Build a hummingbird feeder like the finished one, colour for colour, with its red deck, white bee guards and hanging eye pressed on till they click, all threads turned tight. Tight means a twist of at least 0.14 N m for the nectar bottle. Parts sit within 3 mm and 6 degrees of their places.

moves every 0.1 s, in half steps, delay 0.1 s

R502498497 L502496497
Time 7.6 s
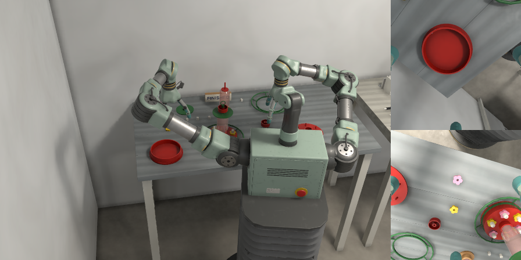C537 R588778644500600500400500510142t500418647i571541647m429541647e655738638 L466780644500600500600500491142t500582647i571459647m429459647e449722575

R502494497 L502494497
R502486497e497490500 L502486497e501488506
R501474498e499476502 L502472497e501476506
R501458498e499460502 L502456497e501460506
R502446497e497448500 L502444497e501448506
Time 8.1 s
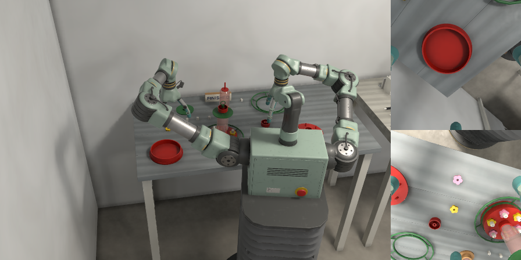C537 R588777644500600500400500510142t500418647i571541647m429541647e655736638 L466778644500600500600500491142t500582647i571459647m429459647e449720575

R502432497e498438499 L502432497e504438505
R502428497e497434498 L501428498e505434504
R502432497e498438499 L501432498e504436505
R502438497e497442500 L502438497e501442506
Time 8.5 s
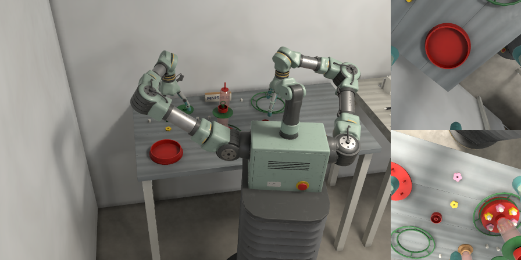C537 R588767644500600500400500510142t500418647i571541647m429541647e655727638 L466768644500600500600500491142t500582647i571459647m429459647e450711575

R502442497e499444502 L502440497e501444506
R501442498e497444500 L502440497e501444506
R501444498e499446502 L502442497e501446506
R502444497e499446502 L502442497e501444506
